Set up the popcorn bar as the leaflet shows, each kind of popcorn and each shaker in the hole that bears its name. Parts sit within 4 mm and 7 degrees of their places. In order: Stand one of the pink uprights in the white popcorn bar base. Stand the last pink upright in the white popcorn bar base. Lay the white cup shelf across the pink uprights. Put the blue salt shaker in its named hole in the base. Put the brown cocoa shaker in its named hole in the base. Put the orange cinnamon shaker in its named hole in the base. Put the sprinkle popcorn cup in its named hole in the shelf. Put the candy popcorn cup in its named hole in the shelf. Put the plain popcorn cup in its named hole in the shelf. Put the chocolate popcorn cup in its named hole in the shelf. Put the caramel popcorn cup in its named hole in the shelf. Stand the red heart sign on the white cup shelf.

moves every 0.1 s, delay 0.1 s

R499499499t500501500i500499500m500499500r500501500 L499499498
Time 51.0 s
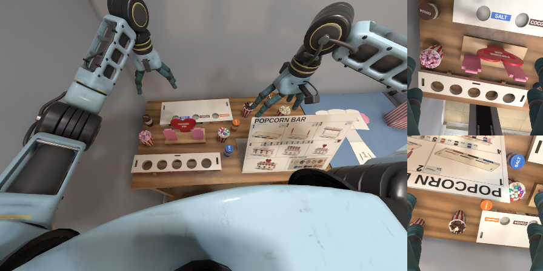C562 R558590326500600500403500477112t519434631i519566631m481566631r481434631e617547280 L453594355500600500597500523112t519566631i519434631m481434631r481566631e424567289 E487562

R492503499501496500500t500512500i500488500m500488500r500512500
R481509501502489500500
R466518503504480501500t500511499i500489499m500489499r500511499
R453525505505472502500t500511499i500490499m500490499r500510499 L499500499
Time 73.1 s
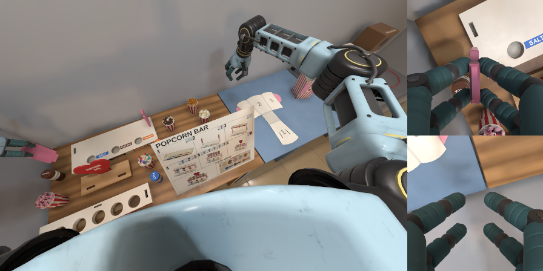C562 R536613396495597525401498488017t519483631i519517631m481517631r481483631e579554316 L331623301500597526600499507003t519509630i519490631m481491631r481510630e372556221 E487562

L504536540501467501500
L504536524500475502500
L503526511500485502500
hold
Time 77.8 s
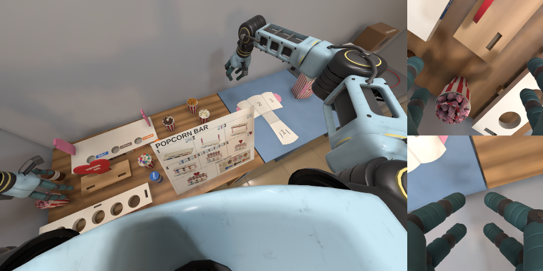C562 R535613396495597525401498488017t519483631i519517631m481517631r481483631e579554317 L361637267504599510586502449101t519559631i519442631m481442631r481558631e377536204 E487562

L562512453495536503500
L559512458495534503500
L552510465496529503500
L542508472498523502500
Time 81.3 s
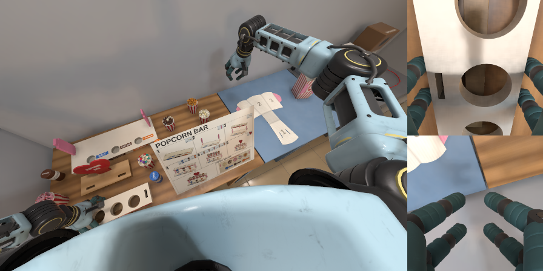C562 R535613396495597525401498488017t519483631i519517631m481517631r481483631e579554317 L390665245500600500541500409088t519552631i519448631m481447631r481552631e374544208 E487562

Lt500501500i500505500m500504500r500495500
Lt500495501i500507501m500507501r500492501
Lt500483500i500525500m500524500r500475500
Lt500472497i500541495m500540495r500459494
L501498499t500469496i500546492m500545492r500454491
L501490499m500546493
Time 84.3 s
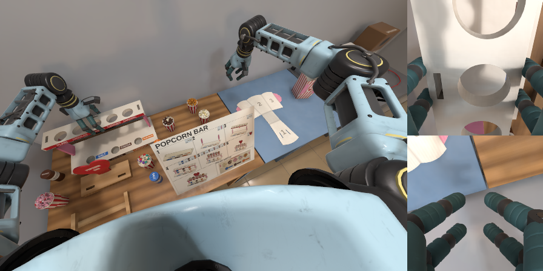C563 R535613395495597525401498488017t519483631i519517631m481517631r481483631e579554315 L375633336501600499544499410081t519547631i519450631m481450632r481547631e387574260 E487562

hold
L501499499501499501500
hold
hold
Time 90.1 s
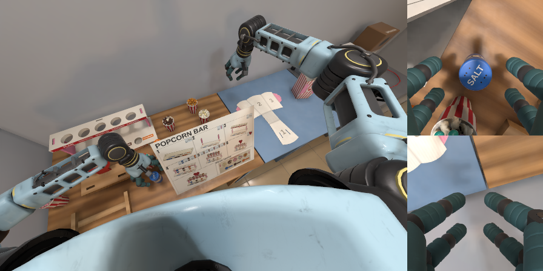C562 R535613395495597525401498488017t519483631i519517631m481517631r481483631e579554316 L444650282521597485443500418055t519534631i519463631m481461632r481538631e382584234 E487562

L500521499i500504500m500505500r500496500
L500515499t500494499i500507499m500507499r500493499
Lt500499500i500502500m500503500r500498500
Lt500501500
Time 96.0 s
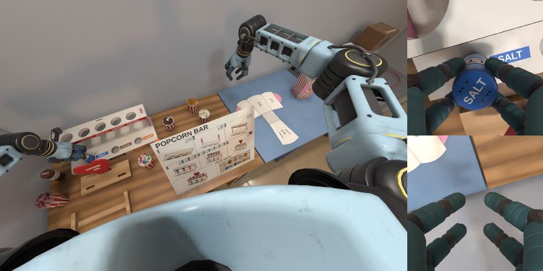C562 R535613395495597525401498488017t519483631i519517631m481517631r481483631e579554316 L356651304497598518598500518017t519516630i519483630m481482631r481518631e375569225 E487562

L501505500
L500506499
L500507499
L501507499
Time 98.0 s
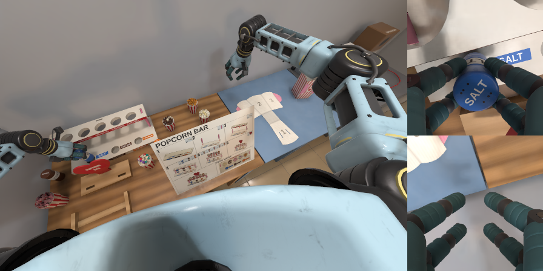C562 R535613395495597525401498488017t519483631i519517631m481517631r481483631e579554316 L355651305497598517598500518016t519516629i519485629m481482630r481519631e375569226 E487562

hold
L501499498498500500500
L501500497495500499500
L502501497494500498500
L502503498
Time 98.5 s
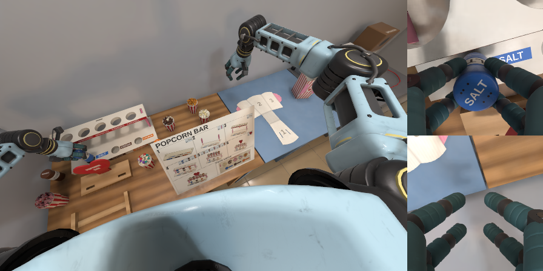C562 R535613395495597525401498488017t519483631i519517631m481517631r481483631e579554316 L355651304498599514598500518016t519516629i519485629m481482630r481519631e375570227 E487562

L502505499
L501506499
L501506499
L501507499
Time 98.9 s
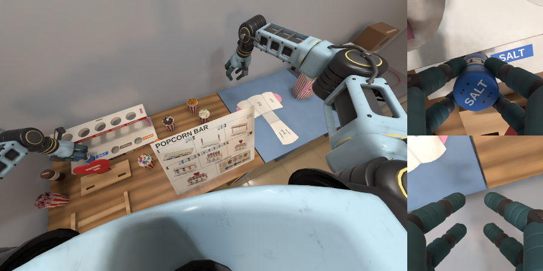C562 R535613395495597525401498488017t519483631i519517631m481517631r481483631e579554316 L356653304499599511598499518016t519516629i519485629m481482630r481519631e376572228 E487562

L501507499
L501507499
L501506499
L501506499
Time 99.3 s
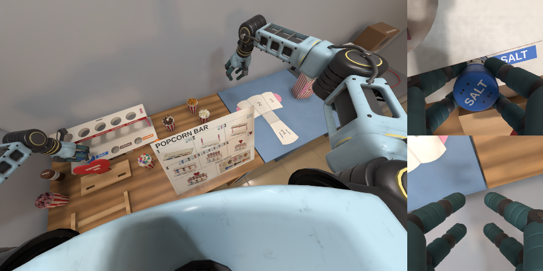C562 R535613395495597525401498488017t519483631i519517631m481517631r481483631e579554316 L356656304499599511598499518016t519516629i519485629m481482630r481519631e376573229 E487562

L501506499
hold
hold
L501501499
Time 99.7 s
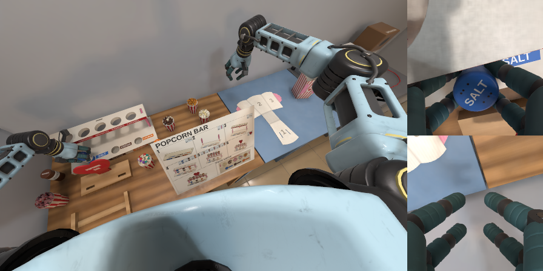C562 R535613395495597525401498488017t519483631i519517631m481517631r481483631e579554316 L356657304499599511598499518016t519516629i519485629m481482630r481519631e376574229 E487562

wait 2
Lt500495499i500508498m500509497r500490497
L501500499t500501500i500499500m500500501r500500501
L501499499t500502500i500498500m500498500r500502500
L501498499t500504500i500496500m500496500r500504500
L500490499t500511500i500489500m500489499r500510499
L500481499t499515501i500485501m500486500r500513500
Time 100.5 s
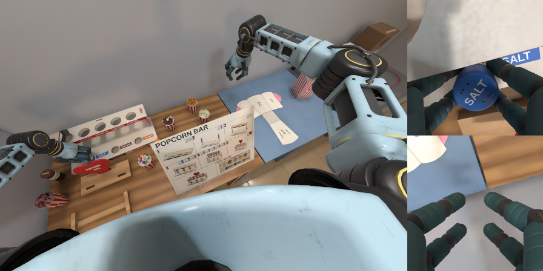C562 R535613395495597525401498488017t519483631i519517631m481517631r481483631e579554316 L356657304499599511598499518021t519519630i519482630m481480631r481521631e376574229 E487562

L501468496500499500500t499511501i500488501m500490500r500509500
L499460491500497500500t500505501i500494501m500495500
L487461480500494500500m500499500r500501500
L472467469501491500500
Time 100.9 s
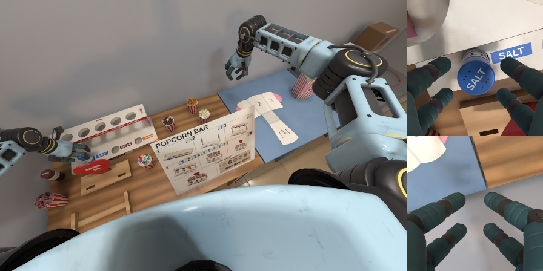C562 R535613395495597525401498488017t519483631i519517631m481517631r481483631e579554316 L356649303499599512598499519048t518532631i519469631m481468631r481532631e375570226 E487562

L456477462501489500500
L446485461501487501500
L443490465501487501500
L445492469501488501500
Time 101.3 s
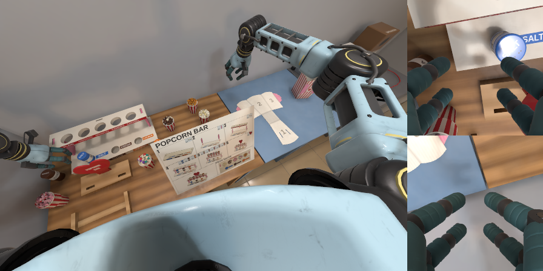C562 R535613395495597525401498488017t519483631i519517631m481517631r481483631e579554316 L344641293497599512596499530048t519532631i519468631m481468631r481532631e373560219 E487562

L453494474500490501500
L462495479500492501500
L476497486
hold
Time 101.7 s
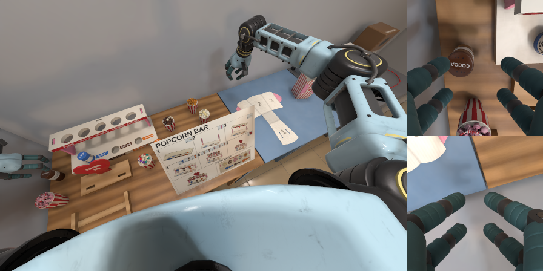C562 R535613395495597525401498488017t519483631i519517631m481517631r481483631e579554316 L327639284495599513591499542048t519532631i519468631m481468631r481532631e373559219 E487562

hold
hold
hold
hold
hold
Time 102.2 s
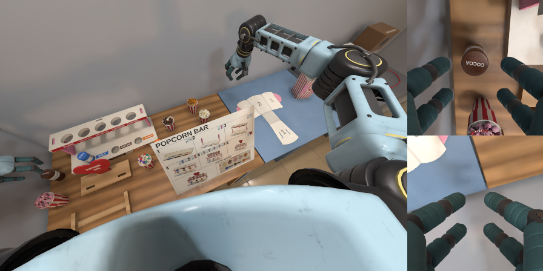C562 R535613395495597525401498488017t519483631i519517631m481517631r481483631e579554316 L324639283494599512590500543048t519532631i519468631m481468631r481532631e373559219 E487562

hold
L502498499
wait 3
L501510499
L501523499
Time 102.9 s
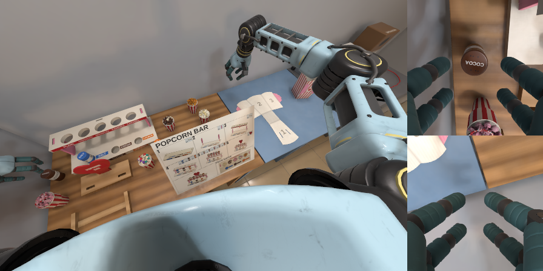C562 R535613395495597525401498488017t519483631i519517631m481517631r481483631e579554316 L325639283494599512590500543048t519532631i519468631m481468631r481532631e373559219 E487562

L501535499
L501542500
L501540500
L501535499500500501500
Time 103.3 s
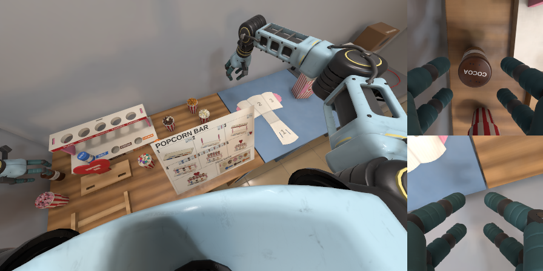C562 R535613396495597525401498488017t519483631i519517631m481517631r481483631e579554316 L324650283495599512590499543048t519532631i519468631m481468631r481532631e374565222 E487562

L502522499
hold
hold
hold
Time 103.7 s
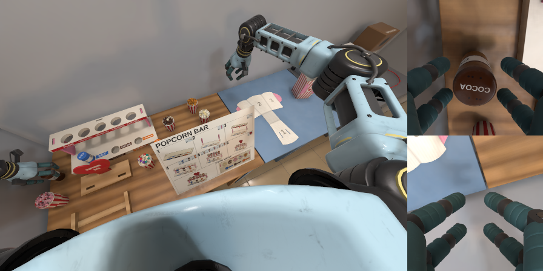C562 R535613395495597525401498488017t519483631i519517631m481517631r481483631e579554316 L324657283494599512590500543048t519532631i519468631m481468631r481532631e375570224 E487562

L501500499
hold
L501499499
Lt500495500i500505500m500505500r500495500
hold
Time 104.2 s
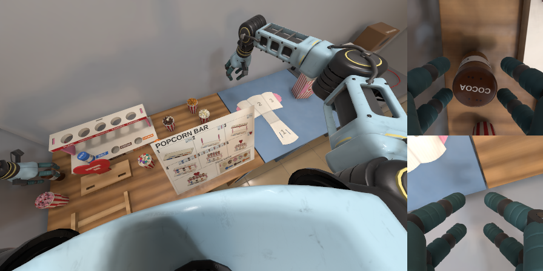C562 R535613395495597525401498488017t519483631i519517631m481517631r481483631e579554316 L324657283494599512590500543048t519532631i519468631m481468631r481532631e375571225 E487562

Lt500495500i500505500r500495500
Lt500495500i500505500m500504500r500495500
Lt500495500i500505500m500504500r500495500
Lt500495500i500505500m500504500r500495500
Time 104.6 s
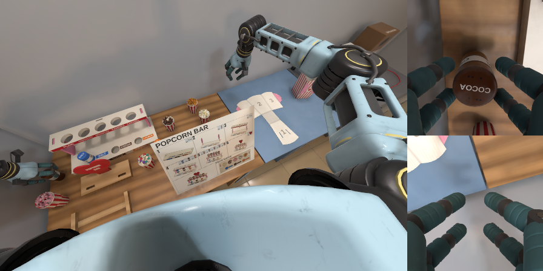C562 R535613395495597525401498488017t519483631i519517631m481517631r481483631e579554316 L324657283494599512590500543037t519526631i519473631m481473631r481527631e375571225 E487562

Lt500495500i500505500m500504500r500495500
Lt500495500i500505500m500504500r500495500
Lt500495500i500505500m500504500r500495500
Lt499500500i500501500m500504500r500495500
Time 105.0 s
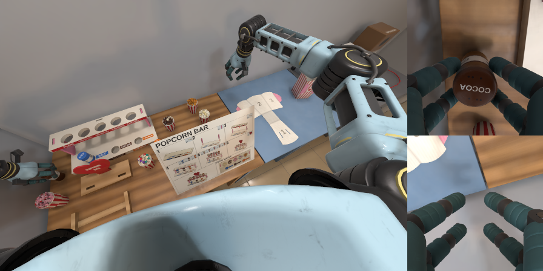C562 R535613395495597525401498488017t519483631i519517631m481517631r481483631e579554316 L324657283494599512590500543026t519520631i519479631m481477631r481521631e375571225 E487562

Lm500504501r500498500
Lt500498499i500502499m500499500
Lt500492498i500509497m500506498r500492497
Lt500489496i500515495m500512495r500486495
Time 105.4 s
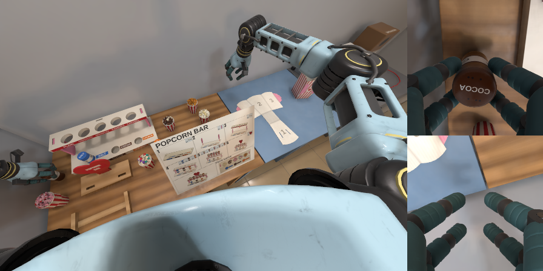C562 R535613395495597525401498488017t519483631i519517631m481517631r481483631e579554316 L324657283494599512590500543025t518520631i519479631m481480631r481519631e375571225 E487562

L501498499t500490497i500516495m500514495r500486495
L502490499
L503479500
L506465502r500487495
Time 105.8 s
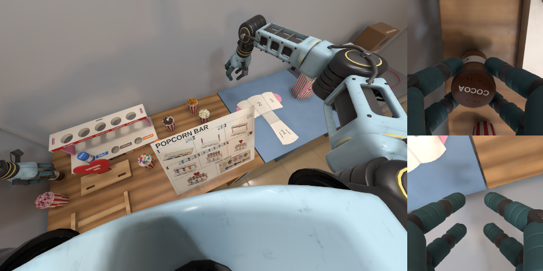C562 R535613395495597525401498488017t519483631i519517631m481517631r481483631e579554316 L324657283494599512590500543020t519517630i519481631m481481630r481516631e375570224 E487562

L511455505i500516494
L524449512t500490497i500518494m500515495r500485494
L537450519t500489496i500519493m500517494r500483493
L551458526i500520492m500517493r500482492
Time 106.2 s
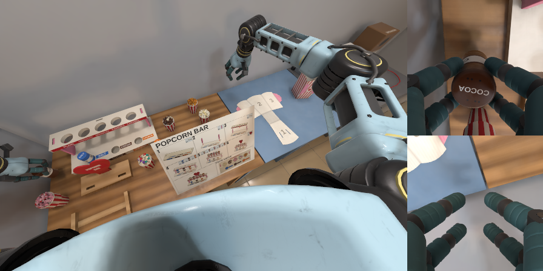C562 R536613395495597525401498488017t519483631i519517631m481517631r481483631e579554316 L327645285494599512590501543019t519516631i519481631m481482630r481516631e373562220 E487562

L560470532499500499500
L566481536
L568490538
L569495539e502521522
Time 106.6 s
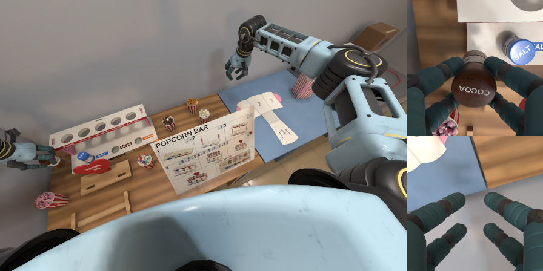C562 R535613396495597525401498488017t519483631i519517631m481517631r481483631e579554316 L344634294494599511590501543018t519516630i519482631m481482630r481516630e373557219 E487562

L569498539e504526526
L569502539500500499500
L567510537
L558522532
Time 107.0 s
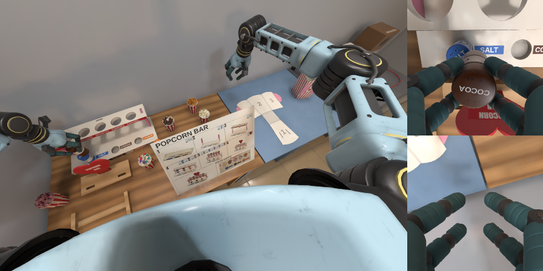C562 R535613395495597525401498488017t519483631i519517631m481517631r481483631e579554316 L368634309494599511590501543018t519516630i519482631m481482630r481516630e374568228 E487562

L546533525
L530539516
L517537508
L508527502
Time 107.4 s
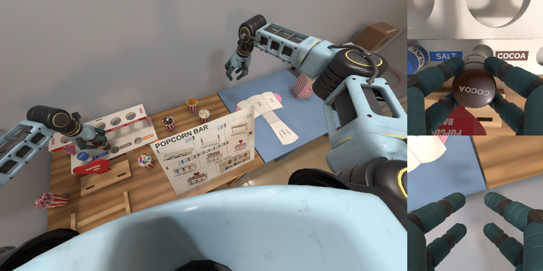C562 R535613395495597525401498488017t519483631i519517631m481517631r481483631e579554316 L381642316495599510590500543018t519516630i519482631m481482630r481516630e377576235 E487562

hold
L502505499
hold
hold
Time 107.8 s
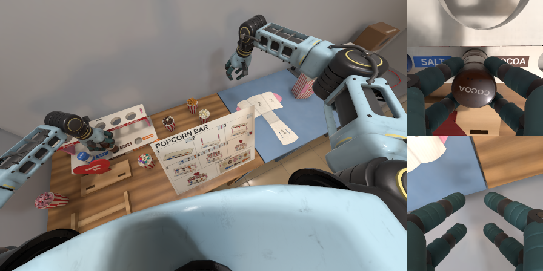C562 R535613395495597525401498488017t519483631i519517631m481517631r481483631e579554316 L383649317495599511590500543018t519516630i519482631m481482630r481516630e379579236 E487562

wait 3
L500499499
hold
hold
L500500499499500500500
L500502499498500500500
L500504499497500500500
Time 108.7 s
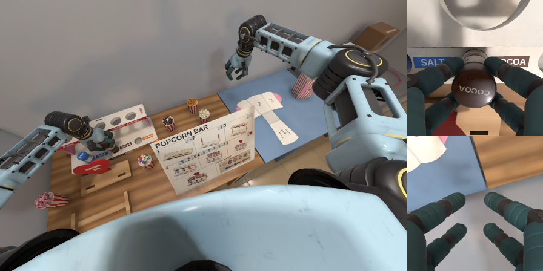C562 R535613395495597525401498488017t519483631i519517631m481517631r481483631e579554316 L383649317495599511590500543018t519516630i519482631m481482630r481516630e379579236 E487562

L500506500
L501507500
L501507499
L501507499
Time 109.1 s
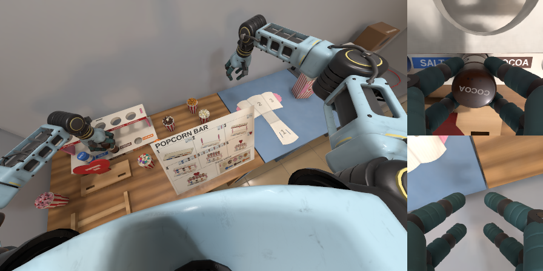C562 R535613395495597525401498488017t519483631i519517631m481517631r481483631e579554316 L383652317495600508590501543018t519516630i519482631m481482630r481516630e380580238 E487562

L500507498
L500507499
L500507499
L500507499
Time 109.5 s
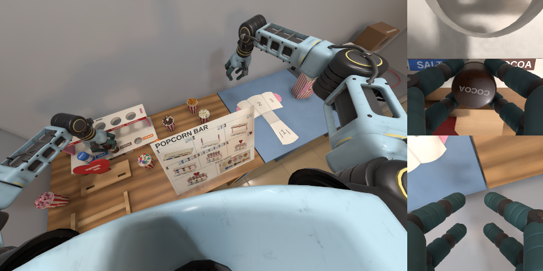C562 R535613395495597525401498488017t519483631i519517631m481517631r481483631e579554316 L383654317495600508590501543018t519516630i519482631m481482630r481516630e381581238 E487562

L500507499
L500505499
L500503499
hold
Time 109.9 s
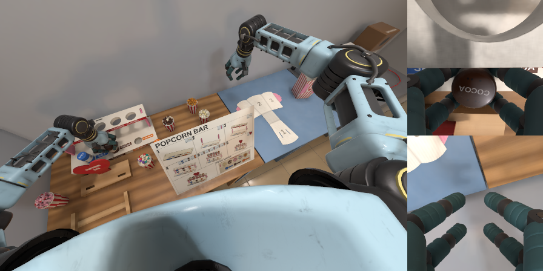C562 R535613395495597525401498488017t519483631i519517631m481517631r481483631e579554316 L383656317495600508590501543018t519516630i519482631m481482630r481516630e381582238 E487562

hold
Lt499492497i501515494m501513495r501486494
L500499499t500497499i500505498m500504498r500495498
Lt500501500i500499500m500499500r500501500
L500497499t500503500i500497500m500497500r500503500
L500489499t500505500i500495500m500495500r500505500
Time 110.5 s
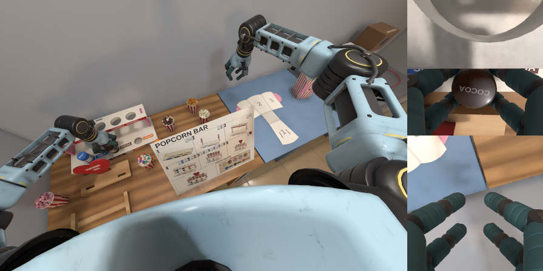C562 R535613395495597525401498488017t519483631i519517631m481517631r481483631e579554316 L383656317495600508590501543022t520518631i519480631m481481630r481518631e381582238 E487562

L501478499t499515500i500486500m500485500r500515500
L507465500500503500500t499514500r500515500
L515458500500506500500t499509500i500493500m500492501r500509500
L535463501501510500500t500502500
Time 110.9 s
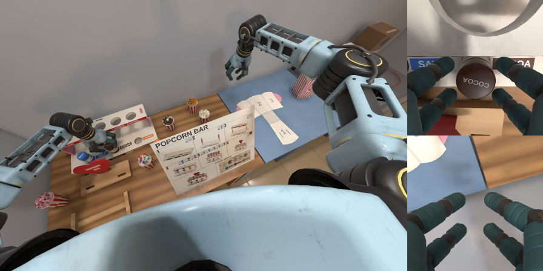C562 R535613395495597525401498488017t519483631i519517631m481517631r481483631e579554316 L383651317495600508591501542044t519530631i519470631m481470630r481529631e380580238 E487562

L555473502501514500500e502499509
L570483504501518500500e507506515
L577490505501520500500
L581494505502520500500
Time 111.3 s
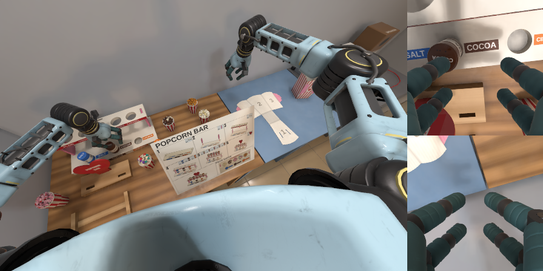C562 R535613395495597525401498488017t519483631i519517631m481517631r481483631e579554316 L397641319496599510596501529048t519532631i519468631m481467631r481532631e380579239 E487562

L581495504502520499500
L578495503502519499500
L572495503501517499500
L562496503501515499500
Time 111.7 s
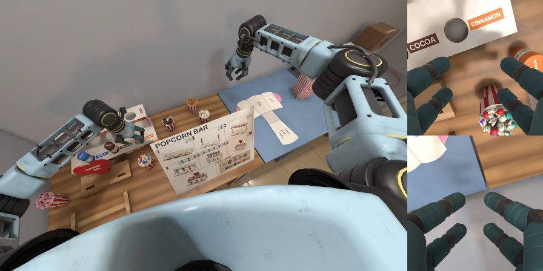C562 R535613395495597525401498488017t519483631i519517631m481517631r481483631e579554316 L425640321498599513600501505048t519532631i519468631m481467631r481532631e387586249 E487562

L549497502501512499500e519509523
L532498501501508499500
hold
hold
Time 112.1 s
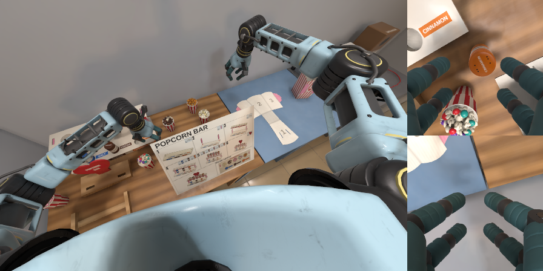C562 R535613395495597525401498488017t519483631i519517631m481517631r481483631e579554316 L440639322501599513600500493048t519532631i519468631m481467631r481532631e392589255 E487562

hold
hold
hold
hold
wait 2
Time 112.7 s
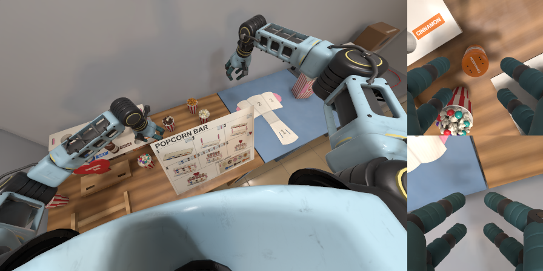C562 R535613395495597525401498488017t519483631i519517631m481517631r481483631e579554316 L441639322501599514600500492048t519532631i519468631m481467631r481532631e392589255 E487562

L500500499
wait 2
L500511499
L500523499
L500536498
L500542498
